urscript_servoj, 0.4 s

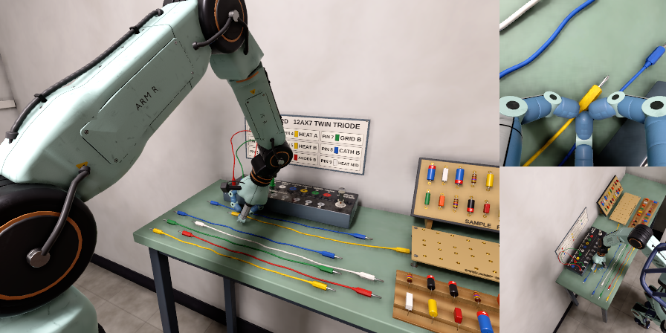R joints -5 39 99 44 41 -64, 482 167 4, -2 47 -88, 84 48 24, 7, tips 0 -13 132, 12 8 130, -5 5 132. Torso joints 231. Base. Camera -65 -344 428, 71 61 -34, 64 -76 -3
servoj([-0.0927, 0.6765, 1.7200, 0.7742, 0.7149, -1.1105])
rq_move(243)
set_thumb([0.000, -0.013, 0.132])
set_index([0.012, 0.008, 0.130])
set_middle([-0.005, 0.005, 0.132])
set_torso([0.231])
set_base([0.000, 0.000, 0.0000])

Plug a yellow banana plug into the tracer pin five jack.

servoj([-0.0944, 0.6717, 1.7292, 0.7726, 0.7143, -1.1094])
rq_move(255)
set_thumb([0.000, -0.009, 0.130])
set_index([0.009, 0.005, 0.130])
set_middle([-0.001, 0.001, 0.128])
set_base([0.000, 0.000, 0.0001])
